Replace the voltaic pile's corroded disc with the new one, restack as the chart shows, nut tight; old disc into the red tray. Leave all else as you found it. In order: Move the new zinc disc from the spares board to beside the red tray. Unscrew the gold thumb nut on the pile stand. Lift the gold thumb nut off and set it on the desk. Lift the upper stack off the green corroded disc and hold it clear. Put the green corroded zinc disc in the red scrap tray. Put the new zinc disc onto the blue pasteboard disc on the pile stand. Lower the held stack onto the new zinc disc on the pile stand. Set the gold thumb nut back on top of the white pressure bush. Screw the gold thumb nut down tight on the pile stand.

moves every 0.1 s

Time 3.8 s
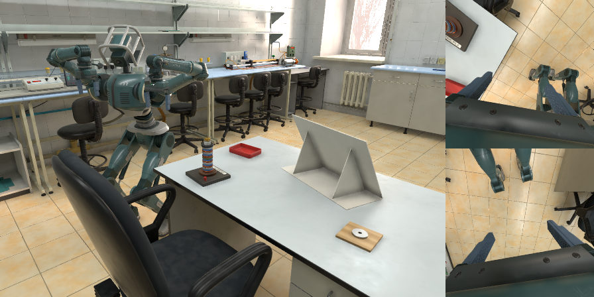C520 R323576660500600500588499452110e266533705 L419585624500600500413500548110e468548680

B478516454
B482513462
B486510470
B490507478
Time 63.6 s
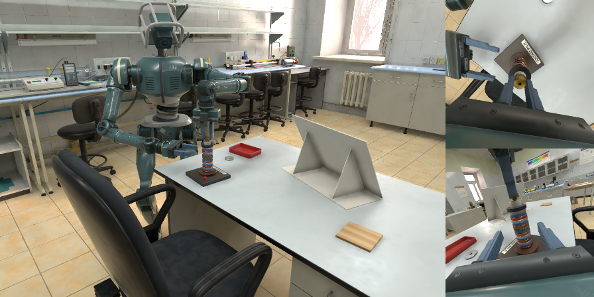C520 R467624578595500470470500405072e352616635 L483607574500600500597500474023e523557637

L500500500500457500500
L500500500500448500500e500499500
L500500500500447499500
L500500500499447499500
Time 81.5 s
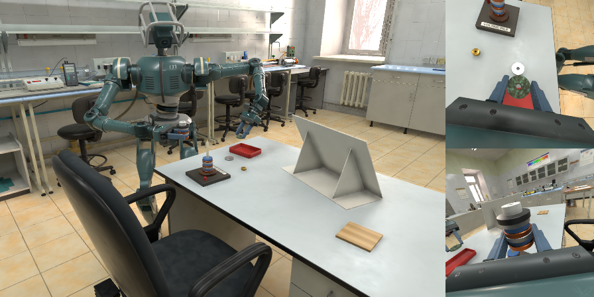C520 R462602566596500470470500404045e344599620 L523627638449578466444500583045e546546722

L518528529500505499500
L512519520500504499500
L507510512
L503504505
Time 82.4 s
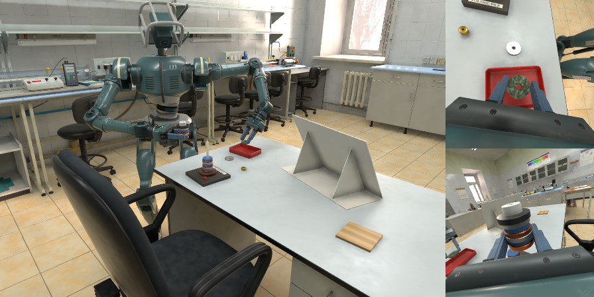C520 R462602566596500470470500404045e344599620 L529636648448579468449500586045e546546723

L499512500
L499519500
L499523500
L499521501
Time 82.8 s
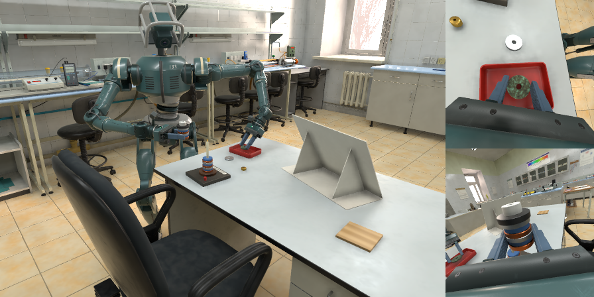C520 R462602566596500470470500404045e344599620 L529645647447579468449500586045e547549718

L500517501
L500512500
L501508500
hold
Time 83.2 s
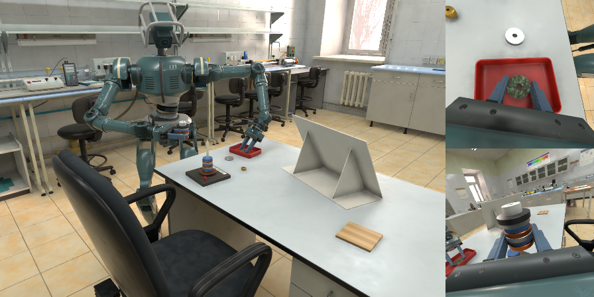C520 R462602566596500470470500404045e344599620 L529650647447579468449501586045e548551715

hold
L500501500501500500500
hold
hold
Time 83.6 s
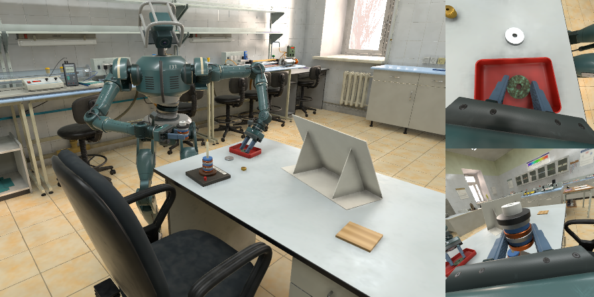C520 R462602566596500470470500404045e344599620 L529650647447579469449500586045e548551715

L500501500500500500510
L500501500500500500509
hold
hold
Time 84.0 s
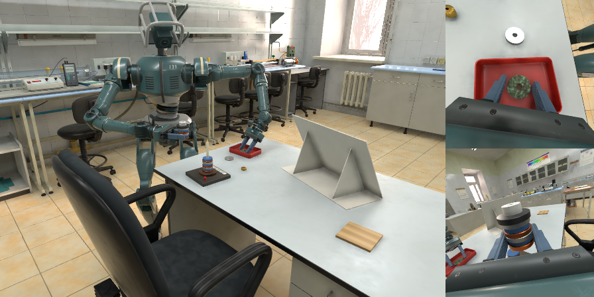C520 R462602566596500470470500404045e344599620 L529650647447579469449500586054e548551715

L500498501
L501493501
L503485502
L510477506
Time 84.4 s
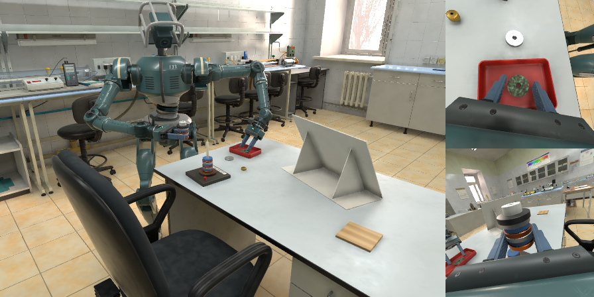C520 R462602566596500470470500404045e344599620 L530646648447579469449500586054e548550717

L515471508500500500518
L505471497500501500500
L489475483500502500500
L476487473500502500500
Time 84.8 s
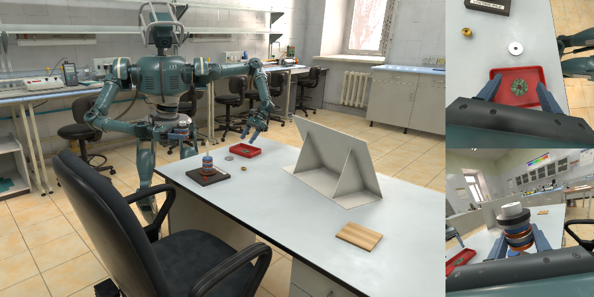C520 R462602566596500470470500404045e344599620 L530634645447579470450500587072e546546722

L469500467500502501500
L469508468500503501500
L473512472
L482510481500501500500
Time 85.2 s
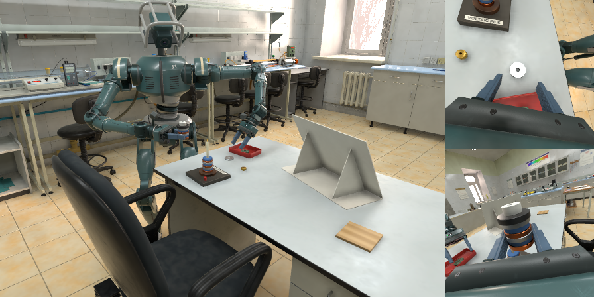C520 R462602566596500470470500404045e344599620 L517638631445579472453500588072e549552711

L490506490
L496502496
hold
hold
L500500500
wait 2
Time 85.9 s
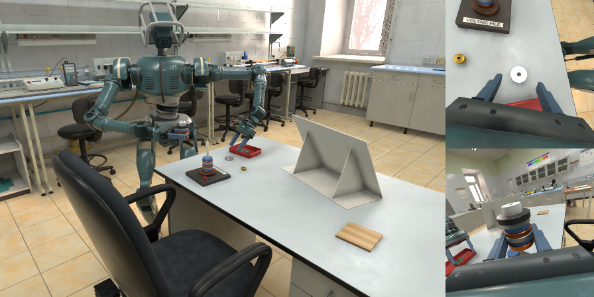C520 R462602566596500470470500404045e344599620 L515639630445579472454500589072e550554708

L496507499500500500491
L492514497
L488520494
L486522493500500499500
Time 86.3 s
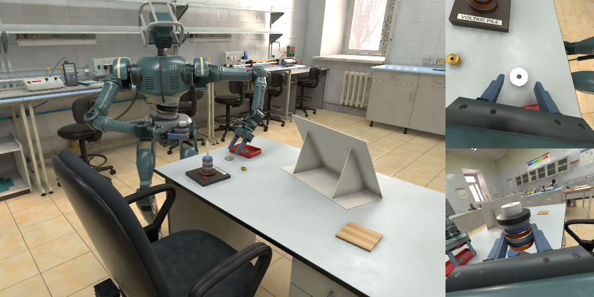C520 R462602566596500470470500404045e344599620 L512645628445579472454500589063e550556704

L487519494
L491513496
L495507498
L498503499500500500460
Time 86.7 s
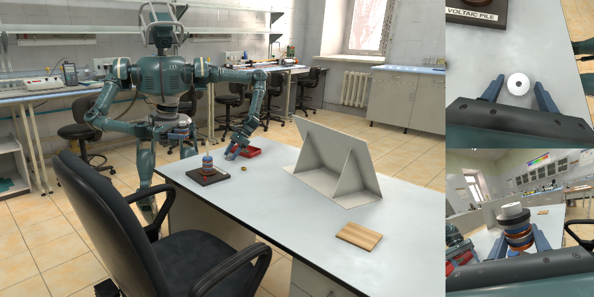C520 R462602566596500470470500404045e344599620 L508651626446579472454500589063e550560699

L499501499500500500460
L499501500500500500460
L499500500499500500460
L500500500500500500460
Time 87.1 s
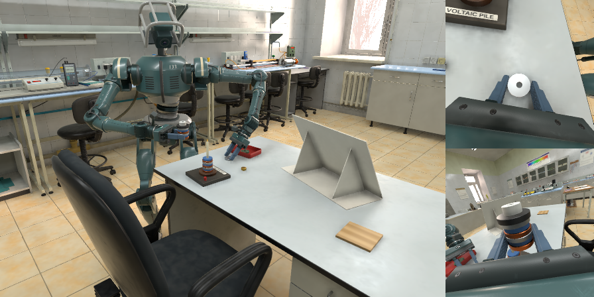C520 R462602566596500470470500404045e344599620 L507651626446579471454500589045e550560698

L500500500500500500490
L500500500500500500490
L500500500500500500490
hold
hold
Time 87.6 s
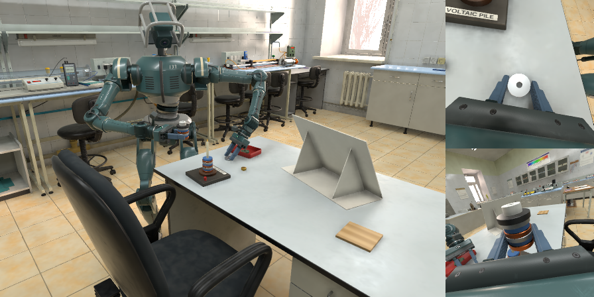C520 R462602566596500470470500404045e344599620 L507651626446579472454500589045e550560698

L500492500
L500482500
L498470496500498500500
L495460490500497500500
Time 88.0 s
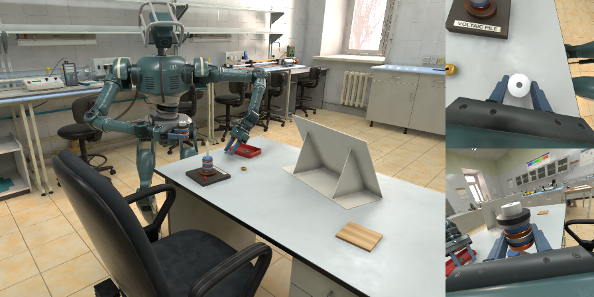C520 R462602566596500470470500404045e344599620 L507641624447579471452500588045e550558701

L492456482500495500500
L490456476500493500500
L488458473500492500500
L487458471500491500500
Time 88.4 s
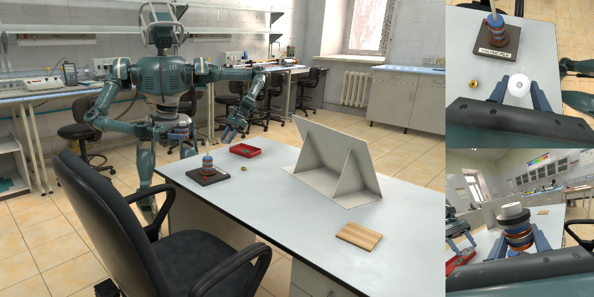C520 R462602566596500470470500404045e344599620 L502622613450580465443500582045e550556702

L486460468499490501500
L486464465499489501500
L484469461500488500500
L483473459500487500500e497502461
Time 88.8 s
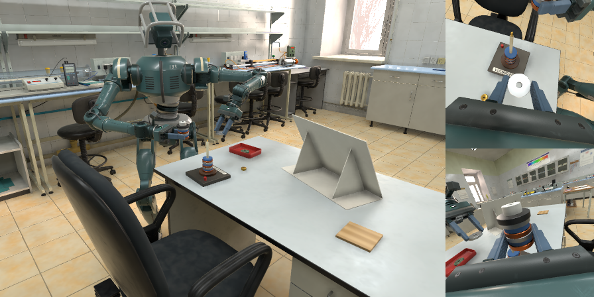C520 R462602566595500470470500405045e344599620 L495607597457579457429500571045e550558692

L484479460500487500500
L485484463499488500500
L489490474499491500500
L494494486500495500500
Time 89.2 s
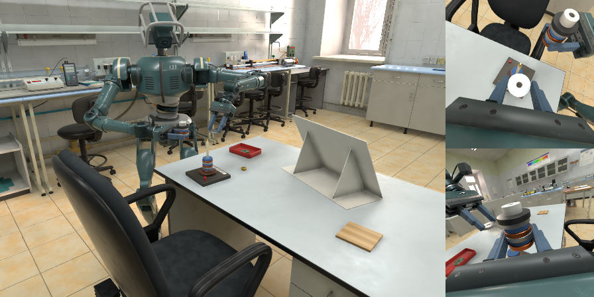C520 R462602566596500470470500404045e344599620 L490601583464579451419500559045e547558676

L498498494500498500500
hold
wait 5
L500499501
hold
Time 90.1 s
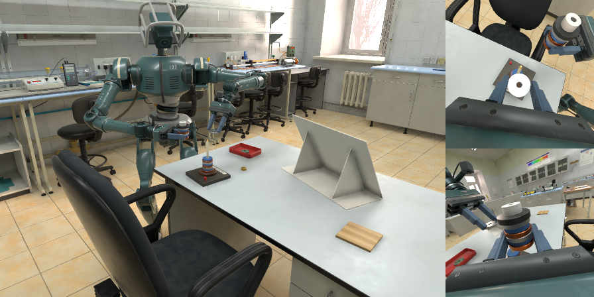C520 R462602566596500470470500404045e344599620 L490601582464579451419500558045e547558675

hold
L495500494
L489500486
L485500479
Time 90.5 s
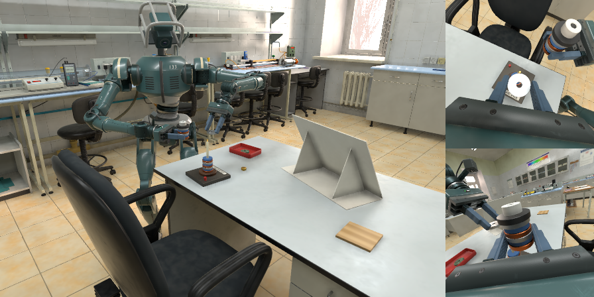C520 R462602566595500470470500405045e344599620 L486601578464579451419500559045e546559671

L484500477499499500500
L488503485
L495507494
L499510498
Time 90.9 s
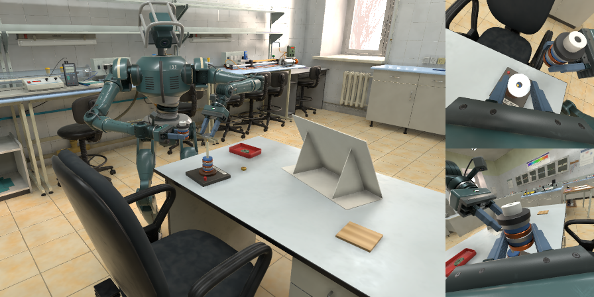C520 R462602566596500470470500404045e344599620 L483603572465579450418500558045e543560664

L500511500
L500511501
L500509501
L500508500
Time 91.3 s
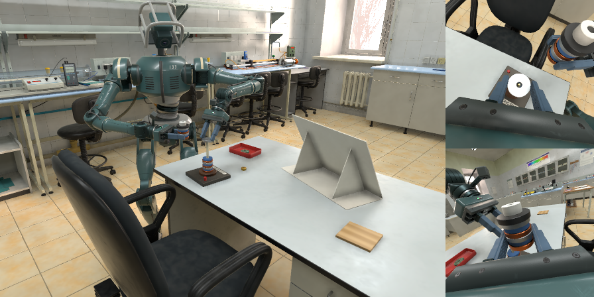C520 R462602566596500470470500404045e344599620 L483608572465579450418500558045e542562664

L499508500
hold
hold
L500499501
hold
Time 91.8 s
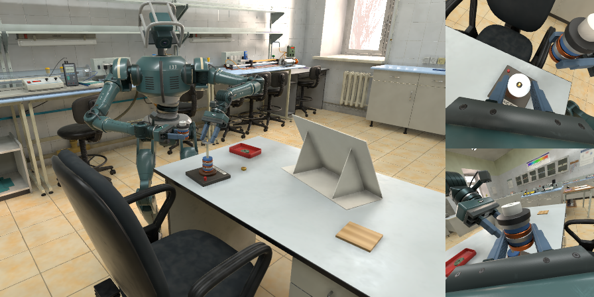C520 R462602566596500470470500404045e344599620 L482610572465579450418500558045e542563664

L500501500
L500507500
L500514500
L500522501
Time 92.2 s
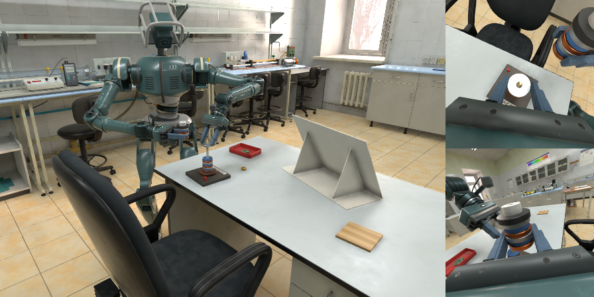C520 R462602566596500470470500404045e344599620 L482613572465579450418500558045e542564663

L500527501e498506498
L500527500
L500524500
L500518501
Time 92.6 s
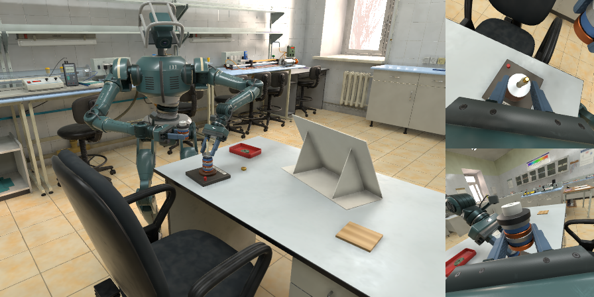C520 R462602566596500470470500404045e344599620 L482626572465579450418500558045e541567663

L500511501
L500504500
hold
hold
L500501500500500500514
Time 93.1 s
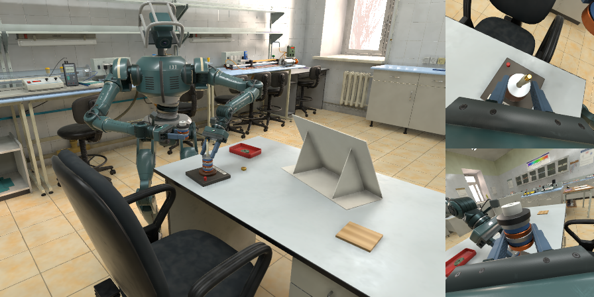C520 R462602566596500470470500404045e344599620 L482628572465579450418500558045e541569663

hold
hold
hold
L501496503
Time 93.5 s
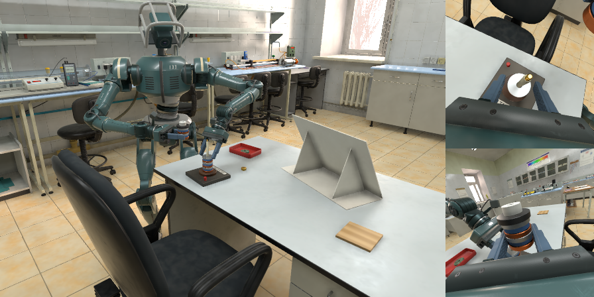C520 R462602566596500470470500404045e344599620 L482628572465579450418500558059e541569663

L504490506
R503498501 L510482512501500499500
R507498502 L517474519502499498500
R514498504 L524478520505497497486
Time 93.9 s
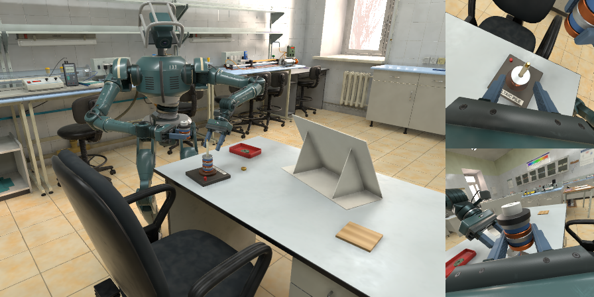C520 R464602567595500470470500405045e345599619 L488619579467581451417501556059e544565668

R521498505 L530493516510495494500
R527498506 L533505512513494492500
R531498507 L534511510514493491500
R532497508 L533515509514493492500
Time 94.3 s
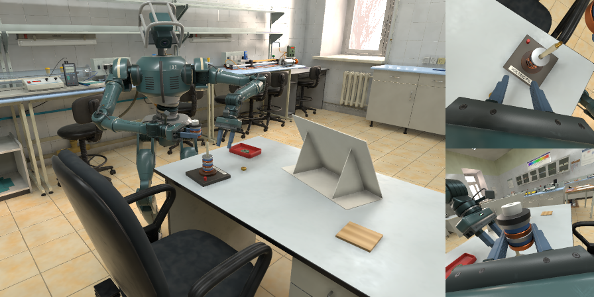C520 R477601570596500470470500404045e355598618 L503622584481592465412500548045e545562671

R530497507 L532518510515493492500e497497491
R524499506 L532521510515493492500
R517501505 L532523510514492493500
R511504503 L530524510514493494500
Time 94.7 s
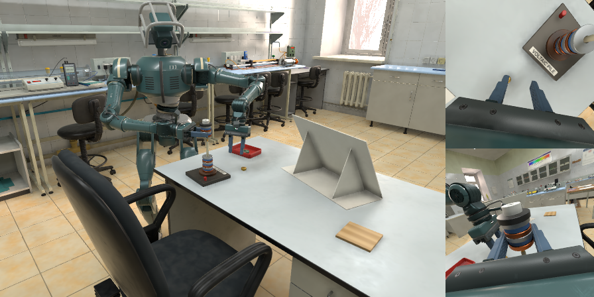C520 R486601572596500470470500404045e364598618 L517631589494599486408500538045e544562667

R505507502 L527523509513494494500
R501509500 L521519507510495495500
R500509500 L513511504507497497500
R500508501 L507505502
